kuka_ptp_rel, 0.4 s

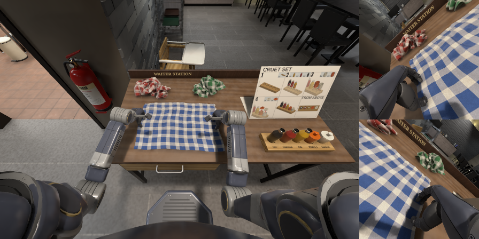R joints -9 14 14 92 0 -69 -5, 528 -212 817, 0 0 -100, 100 -1 0, 40, tips 15 19 124, 23 74 125, 6 74 125, -10 40 66, -21 39 60. L joints 49 25 -59 89 14 -66 13, 542 226 816, 0 0 -100, -100 1 0, 39, tips 15 -20 125, 24 -74 125, 6 -75 126, -10 -40 66, -22 -39 60. Torso joints 601. Base. Head 0 54. Camera 106 0 1452, 58 0 -81, 0 -100 0

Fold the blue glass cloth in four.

R: PTP_REL {A1 -0.05, A2 -0.19, A3 -0.02, A4 -0.36, A5 0.00, A6 0.54, A7 0.08}
R: GRIP(40.4)
L: PTP_REL {A1 0.09, A2 -0.21, A3 -0.02, A4 -0.36, A5 -0.09, A6 0.47, A7 -0.19}
L: GRIP(39.9)
